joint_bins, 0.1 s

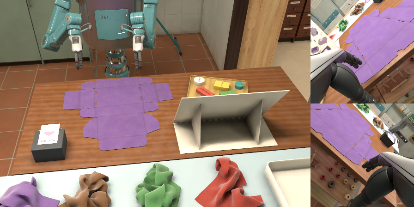R joints 27 27 -25 143 17 -113 40, 408 -188 913, -1 0 -100, 100 0 -1, 96, tips 15 -12 123, 21 106 124, 4 106 125. L joints 28 -5 -20 129 -12 -114 14, 458 119 920, -1 -1 -100, -100 0 1, 96, tips 15 12 123, 21 -106 124, 4 -106 125. Torso joints 269. Base. Camera 1976 26 1866, -77 10 -63, 13 99 0

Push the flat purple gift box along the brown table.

130 128 128 130 128 126 129 255 128 128 128 128 128 128 128 128 128 130 125 129 130 125 125 124 255 128 128 128 128 128 128 128 128 128 123 128 128 128
